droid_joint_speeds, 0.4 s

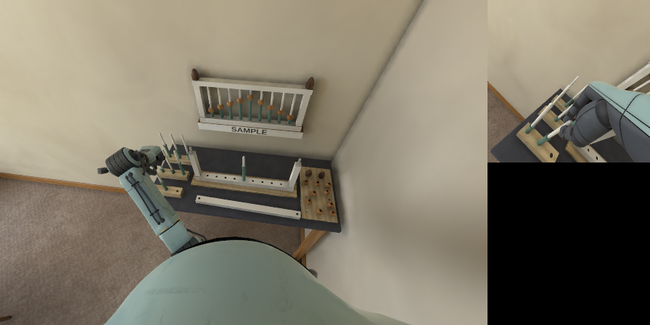R joints -33 24 97 -24 -88 33, 650 279 999, 6 -1 -100, 99 -12 6, 0, tips 20 40 148, 22 65 150, 8 53 88, -13 49 78. Torso joints 715. Base. Head -9 53. Camera 104 -12 1687, 60 -10 -79, -16 -99 0

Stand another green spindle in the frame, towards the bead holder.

[0.00, 0.04, 0.05, 0.00, -0.08, -0.04, 1.00, 0.000, 0.005, -0.003, 0.003, -0.009, -0.005, 0.000, 0.000, -0.011, 0.000, 0.000, -0.008, 0.000, 0.000, 0.000, 0.000, 0.00, 0.00]
